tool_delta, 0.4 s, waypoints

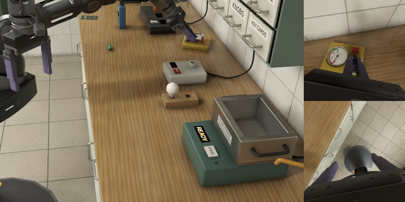R -320 578 1014, 0 100 0, -55 0 -83, 110. L 211 746 1716, 66 75 1, -19 17 -97, 12. Camera 794, 2 54 84, 100 -3 0

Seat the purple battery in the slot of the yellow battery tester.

R500500500500500500500 L499500500500500500515
